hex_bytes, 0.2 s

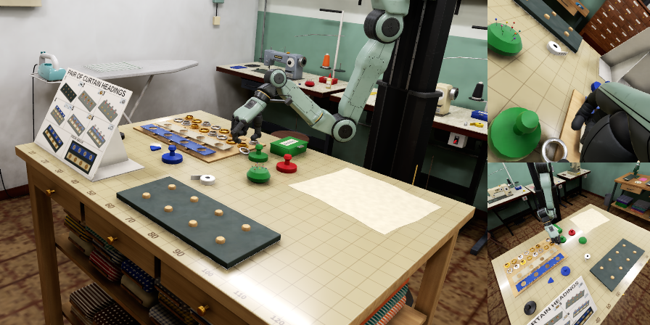R 46 549 1563, -6 100 6, -76 -1 -65, 30, tips 22 22 129, 22 90 131, 8 52 89, -13 49 80. Base. Camera 595, 3 37 93, 100 -7 0

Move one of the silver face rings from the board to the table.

81580385F7E1703800BD6800800800800800800800800800800800800800800800
